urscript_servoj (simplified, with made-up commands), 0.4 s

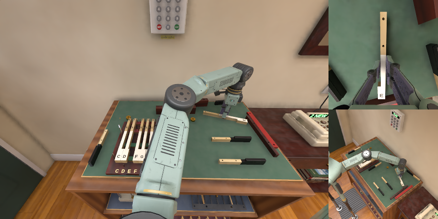R joints 30 104 99 55 74 91 -131, 589 -558 43, 0 0 -100, 74 -68 0, 13. Torso joints 618. Base. Camera 234 -34 518, 71 -31 -64, -40 -92 0
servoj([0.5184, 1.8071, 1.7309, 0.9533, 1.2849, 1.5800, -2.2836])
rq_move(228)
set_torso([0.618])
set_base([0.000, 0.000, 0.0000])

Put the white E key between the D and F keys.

servoj([0.5217, 1.8213, 1.7245, 0.9436, 1.2778, 1.5959, -2.2793])
rq_move(255)
